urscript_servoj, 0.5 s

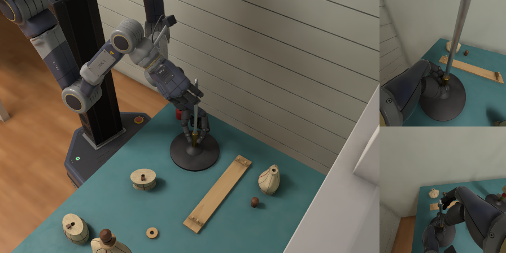R joints -13 33 -13 109 4 -92 56, 510 21 269, 14 57 -81, 97 -24 0, 12, tips 14 33 124, 24 60 126, 6 61 125, -10 41 64, -21 39 56. L joints -7 5 -31 93 -38 -61 109, 508 26 60, 50 -44 -75, -66 -75 1, 10, tips 17 -34 124, 24 -59 125, 6 -60 125, -10 -40 60, -21 -40 54. Torso joints 549. Base. Camera 1035 -482 989, -47 44 -77, 67 74 1
servoj([-0.2320, 0.5696, -0.2347, 1.9052, 0.0722, -1.5978, 0.9810]) # right
rq_move(222) # right
set_thumb([0.014, 0.033, 0.124]) # right
set_index([0.024, 0.060, 0.126]) # right
set_middle([0.006, 0.061, 0.125]) # right
set_ring([-0.010, 0.041, 0.064]) # right
set_little([-0.021, 0.039, 0.056]) # right
servoj([-0.1220, 0.0825, -0.5326, 1.6291, -0.6596, -1.0698, 1.9110]) # left
rq_move(228) # left
set_thumb([0.017, -0.034, 0.124]) # left
set_index([0.024, -0.059, 0.125]) # left
set_middle([0.006, -0.060, 0.125]) # left
set_ring([-0.010, -0.040, 0.060]) # left
set_little([-0.021, -0.040, 0.054]) # left
set_torso([0.549])
set_base([0.000, 0.000, 0.0000])

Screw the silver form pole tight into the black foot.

servoj([-0.0957, 0.6500, -0.1559, 1.7418, 0.5535, -1.5904, 0.5044]) # right
set_ring([-0.010, 0.040, 0.066]) # right
set_little([-0.021, 0.039, 0.059]) # right
servoj([0.1104, 0.0467, -0.3513, 1.6501, 0.2857, -0.7906, 0.6406]) # left
rq_move(255) # left
set_thumb([0.016, -0.051, 0.118]) # left
set_index([0.023, -0.052, 0.122]) # left
set_middle([0.005, -0.052, 0.122]) # left
set_ring([-0.009, -0.041, 0.057]) # left
set_little([-0.021, -0.041, 0.051]) # left
set_base([0.000, 0.000, -0.0001])
